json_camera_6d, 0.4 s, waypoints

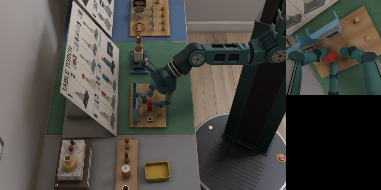R 29 15 1421, -36 57 74, 81 -21 55, 32, tips 0 -24 152, 21 12 152, -21 12 152. Base. Camera 1209, -1 -60 -80
{"arm": {"position": [0.029, 0.015, 1.421], "rotation": [-0.464, -0.798, 0.384, 0.810, -0.208, 0.548], "gripper": 0.032, "thumb": [0.000, -0.024, 0.152], "index": [0.021, 0.012, 0.152], "middle": [-0.021, 0.012, 0.152]}, "base": [0.000, 0.000, 0.000]}

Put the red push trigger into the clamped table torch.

{"arm": {"position": [0.028, 0.016, 1.424], "rotation": [-0.464, -0.799, 0.383, 0.810, -0.208, 0.549], "gripper": 0.027, "thumb": [0.000, -0.019, 0.152], "index": [0.017, 0.010, 0.152], "middle": [-0.017, 0.010, 0.152]}, "base": [0.000, 0.000, 0.000]}
